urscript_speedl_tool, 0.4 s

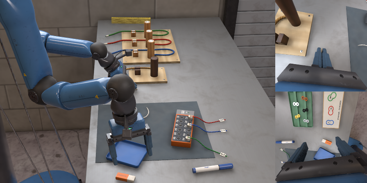R -22 773 874, 12 99 -7, -96 10 -26, 94. L -26 901 1463, 63 77 0, 1 0 -100, 6. Base. Camera 1769, 0 54 84, 100 1 0

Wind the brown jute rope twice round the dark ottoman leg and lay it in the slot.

speedl(in_tool([0.000, 0.000, 0.000, 0.00, 0.00, 0.00]), a=5) # right
rq_move(0) # right
speedl(in_tool([0.096, 0.006, -0.119, -0.04, 0.00, -0.13]), a=5) # left
rq_move(255) # left
set_base([0.000, 0.000, 0.000])
